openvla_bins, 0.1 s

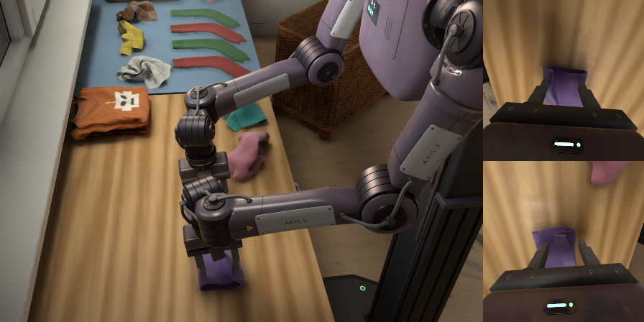R -73 89 1290, 12 74 66, 98 -17 2, 59. L -46 222 1135, 11 74 66, -98 18 -3, 60. Base. Camera 1717, 3 -76 -65

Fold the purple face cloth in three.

128 128 128 128 122 136 161 128 128 127 126 122 135 162 128 128 128
